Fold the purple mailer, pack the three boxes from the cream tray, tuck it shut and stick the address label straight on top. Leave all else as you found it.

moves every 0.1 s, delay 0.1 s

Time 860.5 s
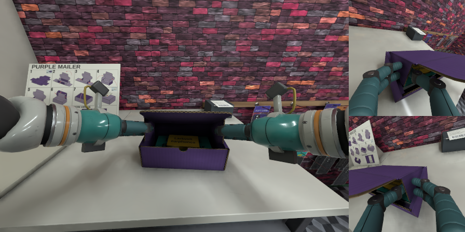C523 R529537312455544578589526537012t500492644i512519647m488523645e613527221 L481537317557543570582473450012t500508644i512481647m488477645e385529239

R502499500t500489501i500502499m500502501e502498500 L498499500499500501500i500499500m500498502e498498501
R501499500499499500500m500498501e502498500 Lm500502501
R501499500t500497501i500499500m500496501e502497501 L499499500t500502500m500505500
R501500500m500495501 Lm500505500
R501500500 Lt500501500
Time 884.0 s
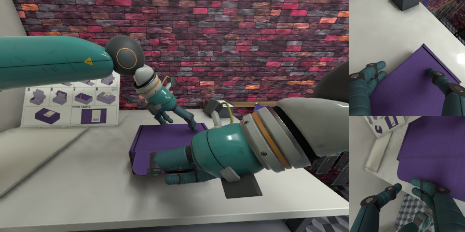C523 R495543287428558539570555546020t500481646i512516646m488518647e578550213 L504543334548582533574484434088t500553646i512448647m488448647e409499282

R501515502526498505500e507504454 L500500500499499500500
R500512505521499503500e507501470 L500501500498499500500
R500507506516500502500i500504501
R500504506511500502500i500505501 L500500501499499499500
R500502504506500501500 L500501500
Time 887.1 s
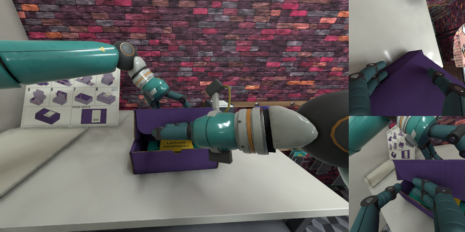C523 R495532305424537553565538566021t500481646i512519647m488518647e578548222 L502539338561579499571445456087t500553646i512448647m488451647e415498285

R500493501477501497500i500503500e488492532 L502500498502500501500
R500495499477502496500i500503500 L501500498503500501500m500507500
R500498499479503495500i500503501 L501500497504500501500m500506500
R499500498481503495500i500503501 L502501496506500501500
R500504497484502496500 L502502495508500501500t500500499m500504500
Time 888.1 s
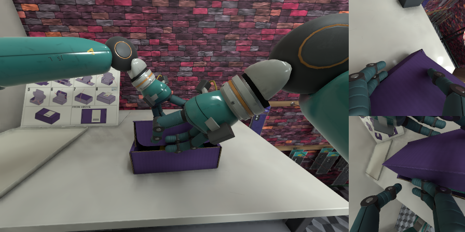C523 R495537301431564532572558538021t500481646i512518647m488518647e573544235 L503540336558579519572461443086t500553645i512448647m488451647e408499282

R501508495 L501504496508503503500
R500504497 L501504497505502502500t500500501m500499500
R500500499 Lm500498500
Ri500501501 Lt500501501m500497500
L500503499m500497500
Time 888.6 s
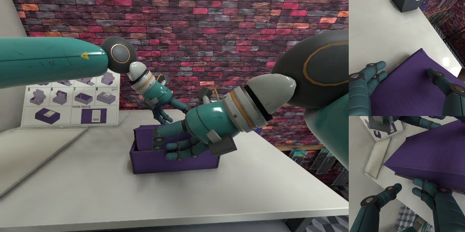C523 R495539299431564532572558539022t500481646i512520647m488518647e573545233 L503540336557578524572466439087t500553646i512448647m488450647e407499281

Ri500499500 L500503499501501502500
R501499496i500498499 L500504498504503503500
R501498492i500498499 L500505498507506504500
R501498490 L500507497508506505500
R503497491499501499500 L499506497509505506500
R516496496491508495500 L500506497509503507500
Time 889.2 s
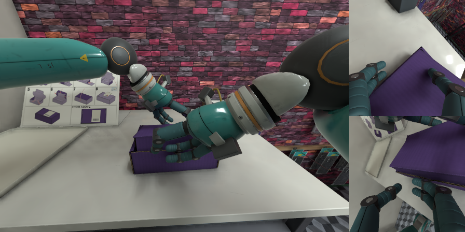C523 R495538296431565532572558538021t500481646i512519647m488518647e574546231 L503541335555579528569475432088t500554646i512448647m488448647e406499281

R531493502484516492500 L500506498508502507500
R537493505481520491500e516483524 L501507498507501507500
R537494505481521492500e529475527 L501506499506500506500t500499500
R535496502484524495500e536475519 L501504499t500498499
R531498499488527498500e536479508 L500503500502500503500
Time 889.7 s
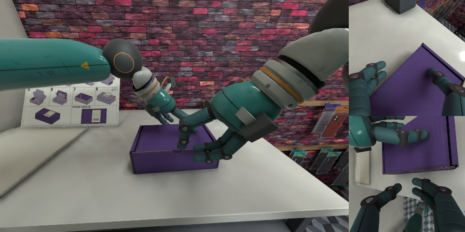C523 R512535296450581530584554496021t500481646i512519647m488518647e585537241 L503543335548579537570490429089t500554646i512448647m488448647e408499282

R528499497491529500500e535481502 L500504500501500502500
R526499496492529501500e532482499 Lt500498500
R525500496493529502500e526484498
R525500498493529502500e526482499 Lt500498501
R526500501493529502500e523482500
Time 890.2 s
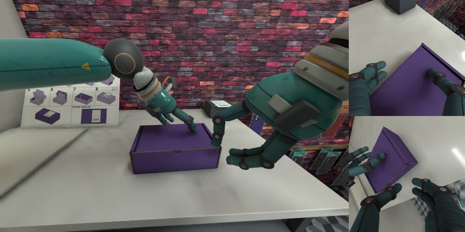C523 R528535294467586539567550446021t500481646i512519647m488518647e601527241 L504543335548579537570491429088t500554645i512448647m488448647e408499282

R527500505494529502500e520481500
R527501515497528503500e513488500
R527502527499525503500e510489502
R522503539502518503500e508487505 Lt500497501
R517502547506511502500
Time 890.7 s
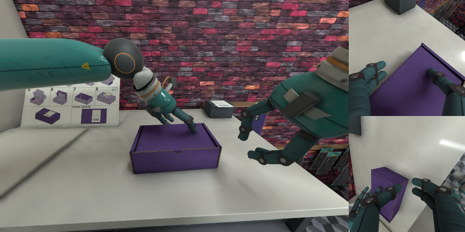C523 R542536303483587546530549418021t500481646i512519647m488518647e609519241 L504543335548579537570491429088t500554645i512448647m488448647e408499282

R514504549507507501500
R513504549508506501500
R513504550508506501500
R513504550508505501500
R513504550508505501500
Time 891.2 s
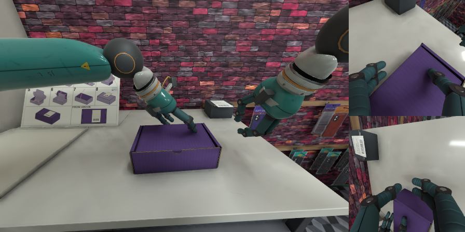C523 R551537329488580558517560422021t500481646i512519647m488518647e606518246 L504543335548579537570491429088t500553646i512448647m488448647e408499282

R512503550508506501500
R512503549508506501500
R512504550509505501500
R512504550508505501500
R511504548508506501500
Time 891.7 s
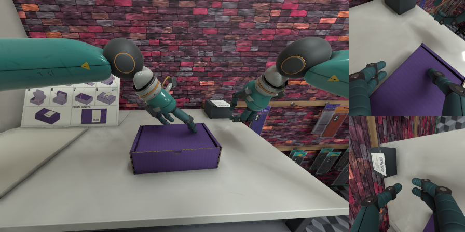C523 R559539356494571570508571430021t500481646i512519647m488518647e598516254 L504543335548579537570491429088t500553646i512448647m488448647e408499282

R509503539507505501500
R506503527505503501500
R503501515
hold
hold
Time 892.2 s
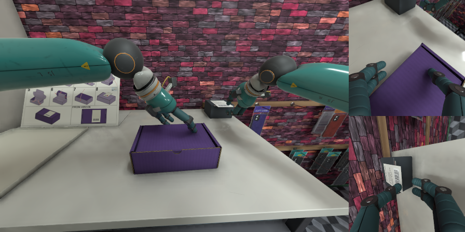C523 R563539372497565576502576435021t500481646i512519647m488518647e593515259 L504543335548579537570491429088t500553646i512448647m488448647e408499282

hold
R500501500
Lt500497500
R500502501
hold
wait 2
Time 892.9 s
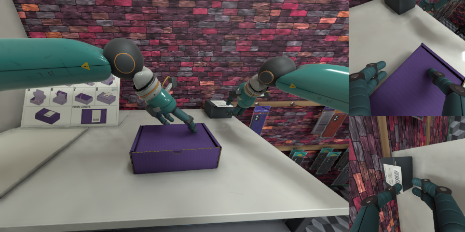C523 R563540372497565576502576435021t500481646i512519647m488518647e593515259 L504543335548579537570491429088t500553645i512448647m488448647e408499282

R500498501
R499497501
hold
hold
hold
R500501506
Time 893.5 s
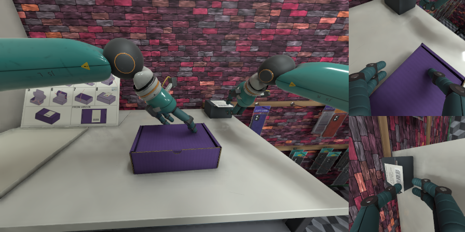C523 R562539372497565576502576435021t500481646i512519647m488518647e593515259 L504543335548579537570491429088t500553645i512448647m488448647e408499282

R500502511
R499502513
R499503512
R500503512
R500502510
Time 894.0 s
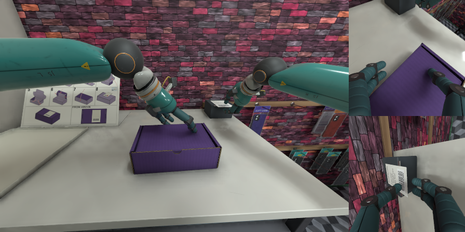C523 R562540378497565576503576435021t500481646i512519647m488518647e589512264 L504543335548579537570491429088t500553645i512448647m488448647e408499282

R500502509
R500501509
R500501506
hold
hold
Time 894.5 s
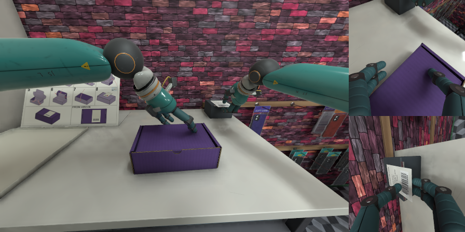C523 R562541382497565576503576435021t500481646i512519647m488518647e586510266 L504543335548579537570491429088t500553645i512448647m488448647e408499282

Lt500498501
Rt500504500i500495500m500495500 L499503501t500494501i500503500m500504500
Rt500505500m500494500 L499499501t500494500i500504500
Rt500505500i500495500m500494500 L499494501t500495500m500505500
Rt500505500i500495500m500494500 L499490501t500496500i500504500m500505500
Rt500505500i500495500m500494500 L500488501i500504500m500505500
Rt500505500i500494500m500494500 L500489501t500498500i500504500m500505500
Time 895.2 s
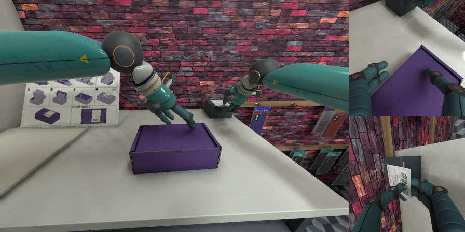C523 R562540382497565576502576436006t500488646i512511647m488510647e586510266 L503539335547580537570492429076t500548646i512453647m488455647e408497283

Rt500505500i500494500m500494500 L500489501t500498500i500504500m500505500
Rt500505500i500494500 L500489500t500497500i500505500m500505500
Rt500503499i500498499m500497498 L500489500t500497500i500505500m500505500
Rt500506497i500496498m500495497 L500489500t500497500i500505500m500505500
Rt500508495i500495496m500493496 L500490501t500496500i500505500m500505500
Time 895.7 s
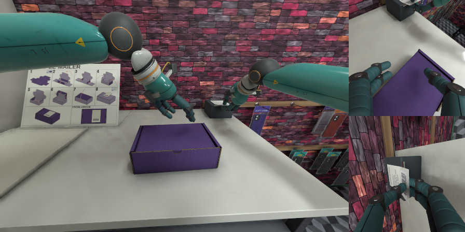C523 R562541382497564576502576436000t500491646i512507647m488507647e586510266 L503533335547580538570492429066t500544646i512460647m488462647e407494284

R500496501i500495497 L500494501t500495500i500505500m500505500
R500492501t500509496i500494498m500492497 L500498500t500495500i500505500m500505500
R500489500 Lt500495500i500505500m500505500
R500488500 Lt500495500i500505500m500505500
R500486502 Lt500495500i500506500m500505500
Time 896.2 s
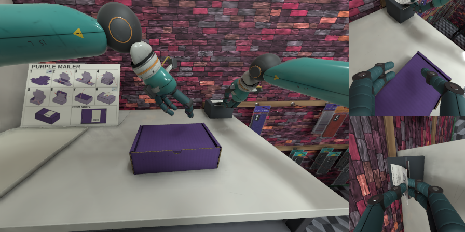C523 R562536382497565576503576435000t500492645i512506646m488505646e587508267 L503531335547580538570492429052t500537646i512467647m488469647e407493284

R500483503 Lt500495500i500506500m500505500
R500482504 Lt500495500i500506500m500505500
R500481503 L499501500499499500500t500495500i500506500m500505500
R499475499 L495500499495496499500t500495500i500506500m500505500
R496470493 L491499498490493497500t500494500i500506500m500505500
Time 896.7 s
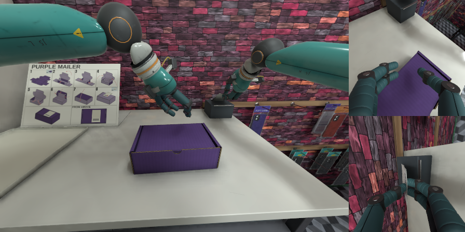C523 R562525383497565576502576435000t500492645i512506646m488505646e587503269 L502531335547581536572490431036t500530646i512476647m488476647e407493284

R485478480 L489499497488491496500t500494500i500506500m500505500
R475489468 L489500497488490496500t500494500i500506500m500505500
R468498461e504520488 L490499497488490496500t500494500i500506500m500505500
R466501458500499500500 L490499497488491496500t500494500i500506500m500505500
R465504457 L489499497488491496500t500494500i500506500m500506500
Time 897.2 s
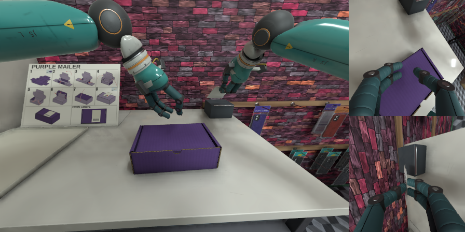C523 R549519366497564576503577436000t500492645i512506646m488505646e590509264 L497531333547584526581470449019t500520646i512484647m488484647e404493282

R465503458 L488499498489490496500t500494500i500506500m500506500
R465503458500499500500e498509494 L489499498489490496500t500494500i500506500m500506500
R465503458e502502498 L489500497488491496500t500494500i500506500m500506500
R466503458e502495502 L489499497488491496500t500494500i500506500m500506500
R466504458499499500500e500492506 L489500497488491496500t500494500m500506500
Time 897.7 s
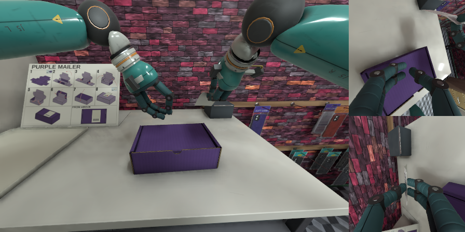C523 R530521344496564577504577436000t500492645i512506646m488505646e590513262 L491531331550585516585455472001t500511646i512493647m488492647e400493281

R466501459e498485510 L489498498488491496500t500494500
R466504458e495480514 L489501497488490496500t500497499i500503499m500503499
R466502459e491477517 L489499497489490496500t500494497i500505497m500505497
R467503460499499500500e485477518 L489500497489491496500t500493496i500507497m500506497
R473502467e485481516 L491499498490493497500t500489495i500509496m500509496
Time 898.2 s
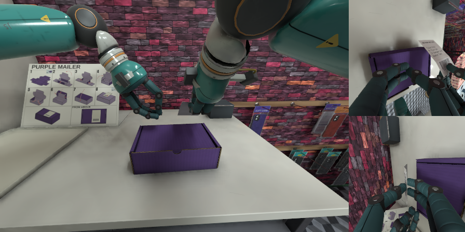C523 R511522322495564577505577436000t500492645i512506646m488505646e586503270 L485530330554584507584446498000t500506645i512497646m488497646e397494278

R481502476e486485512 L494500499493495498500t500495499i500503499m500504499
R491501488e493492506 L497500500497497499500t500499500i500501500m500501500
Re498497502 L499500500499499499500i500501500
Lt500500499i500500499m500500499
Li500501499
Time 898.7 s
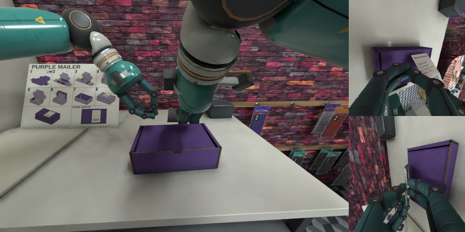C523 R506523315495565576505576436000t500492645i512506646m488505646e582499273 L483530329556583504582444507000t500506645i512497647m488497646e396494277

Lt500498499m500501499
Li500502499
R499500500
hold
Rt500509496m500495498 Lm500502500
hold
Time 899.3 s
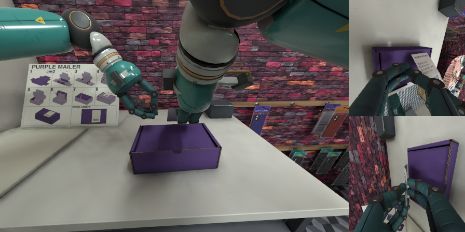C523 R505522315495565576505576436000t500492645i512506646m488505647e582499273 L483530329556583504582444506000t500506645i512497646m488497646e396494277

hold
Lt500498499
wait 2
R500504499e502499500
R500510498e503497500
R501514497e504494501 L503500500
R501515497e504492502 L508500501
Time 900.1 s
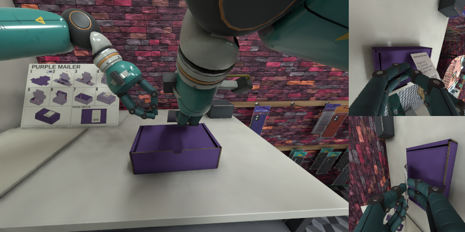C523 R505525315495565576505576436000t500492645i512506646m488505647e583497273 L483530329556583504582444506000t500506645i512497646m488497646e396494277

R501516496e503491503 L519501502
R500517495e502492503 L528503502
R501514495e501494502 L530506502
R501509496e501495501 L529506503
R500507496e500498500 L529506503
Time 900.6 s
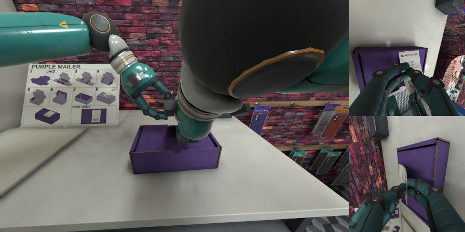C523 R506533312495564576505576436000t500492645i512506646m488505647e583493274 L495532330556583504582444506000t500506645i512497646m488497646e406496282

R500506497e500502500 L528508503
R500504498 L522514502
L516519501
L509517501
L503515500
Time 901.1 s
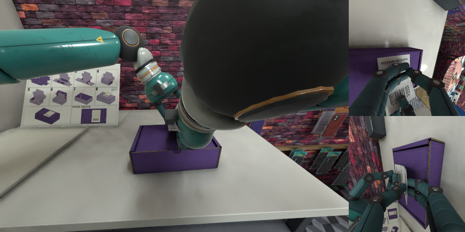C523 R506535311495565576505576436000t500492645i512506646m488505647e583494274 L507538331556583504582444506000t500506645i512497646m488497646e415499284

L499514500
L500512500
R500501500 L500511499
L500510499i500499501
hold
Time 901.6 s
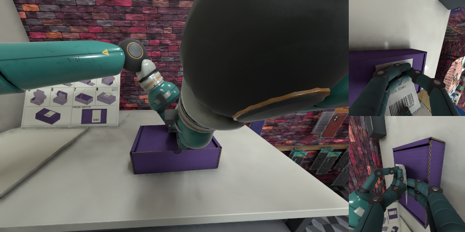C523 R506536311495565576505576436000t500492645i512505646m488505647e583494274 L508542332557582505582443506000t500508645i512501644m488501645e415501284

hold
hold
Li500497501m500497501
R501498502
hold
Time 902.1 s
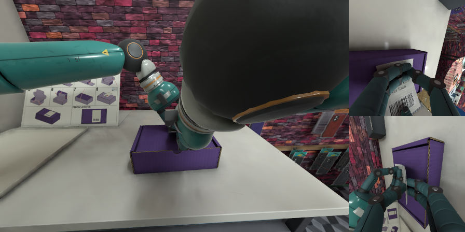C523 R506536311495565576505576435000t500492645i512505646m488505647e583494275 L507542332556582505582443506000t500508645i512501644m488501644e415501284

hold
R501499501 Lt500497499i500496502
hold
Rt500507497i500497499m500495499 Lm500496502
Rt500502499i500499499m500498499
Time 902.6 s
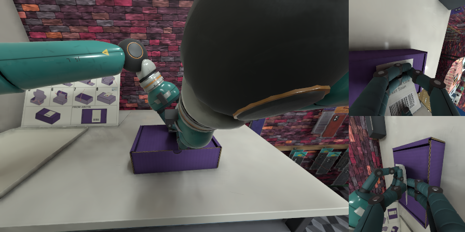C523 R506535311495565576505576436000t500492645i512505646m488505647e583494275 L508542332556583505582444506000t500508645i512501644m488501644e415501284

Rt500499500i500501500m500501500 Lm500496501
Rt500498500i500502500m500502500
Rt500497500i500504500m500503500
Rt500496500i500505500m500504500
Rt500493500i500510500m500510499
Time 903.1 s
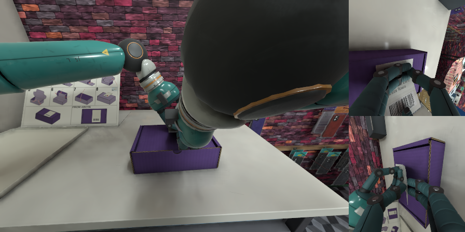C523 R506535311495565576505576436002t500489645i512508646m488509647e583494275 L508542332556583505582444506000t500508645i512501644m488500644e415501284

Ri500510500m500510499
Ri500508500m500508499 Lt500498499i500495502
Ri500505499m500503499
Rm500498500
hold
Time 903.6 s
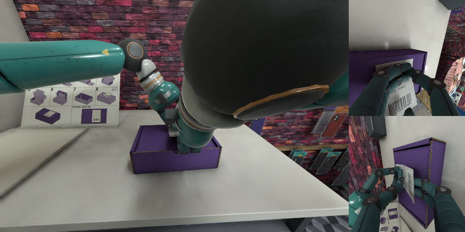C523 R506535312495564576505576436019t500483645i512519647m488519646e583494274 L508542332556583505582444506000t500508645i512501644m488500644e415501284

Ri500500499m500496500
Ri500499500 Lt500498499
R500500499i500497501
R501500496496500500500i500497501m500498500
R501500492492500500500m500499500
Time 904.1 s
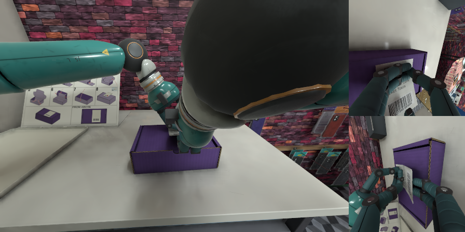C523 R506535311495565576505576435017t500483645i512518646m488516646e583494275 L507542332556583505582444506000t500508645i512501644m488500644e415501284

R501500491491500499500m500501500
R501500490490500499500m500501500
R502499485485500499500
R502499481481500498500
R501500487486500499500
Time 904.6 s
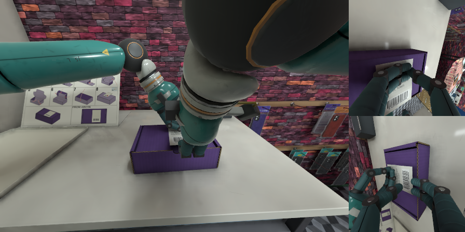C523 R507535304496580560505560420016t500483645i512516647m488516647e583492275 L508542332556583505582444506000t500508645i512501644m488500644e415501284

R500500496 Li500494502
R501501500499500500500
hold
hold
Lt500499499
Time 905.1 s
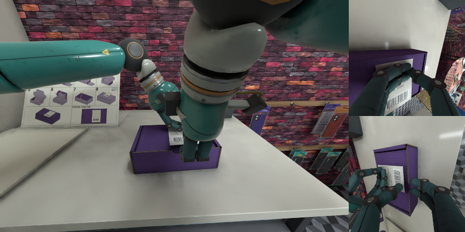C523 R507535301496585553506553415016t500483645i512516647m488516647e583492275 L508542332556583505582444506000t500508645i512501644m488500644e415501284

R500501501
hold
R500501501 Li500494502
hold
R500501501
hold
R507500507498498502500
R521498518493496507500
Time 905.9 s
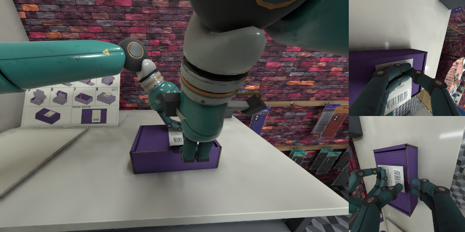C523 R508535302495585552506552415016t500483645i512516647m488516647e585492274 L508542332556583505583444506000t500509644i512501644m488500644e416501284

R532497525490495511500e550489478
R535497527490494512500
R533497527490494512500
R532499527490494511500
R526503521492495509500
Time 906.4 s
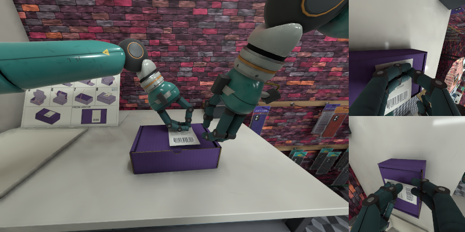C523 R524534315472590534506537407016t500483645i512516647m488516647e608487262 L508542332556583505583444506000t500509644i512501644m488500644e415501284

R515511512496497505500
R505516504499499502500
R500517501
R500516501
R500516501
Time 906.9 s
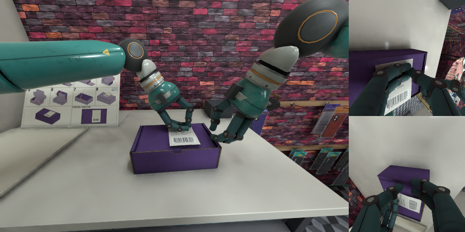C523 R528541318466589530507534406016t500483645i512516647m488515646e610491259 L508542332556583505583444506000t500509644i512501644m488500644e416501284

R501514500 L501508499
R502511501 L503506499
R502510502m500506503 L504505490m500498501
Rm500507504 L505506474e492511493
Rm500508504 L505507463
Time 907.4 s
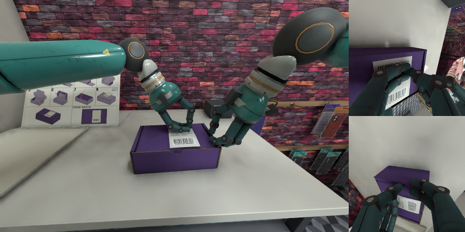C523 R528542317465589530507535407014t500483645i512515646m488512644e610492258 L509542327556583505583444506000t500508644i512499644m488500644e414502283

Rm500509505 L504507459
Ri500502501 L509507468
Rm500511505 L518506484
Rt500501500m500512506 L519505506m500499501
Rm500513506 L509504528
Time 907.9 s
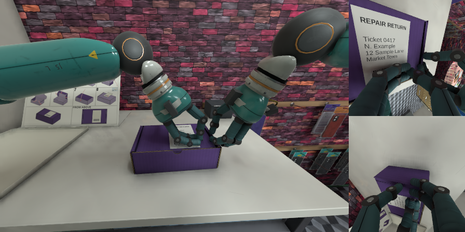C523 R528542317466589530507535406014t500483645i512515646m488512644e610492259 L515543316556583505583444506000t500508644i512500644m488499645e415504283

Ri500503501m500514506 L500504542i500496502
Rm500515506 L495504546
Rm500516507 L490504535
Rm500517507 L480504518
Rm500517507 L473505505
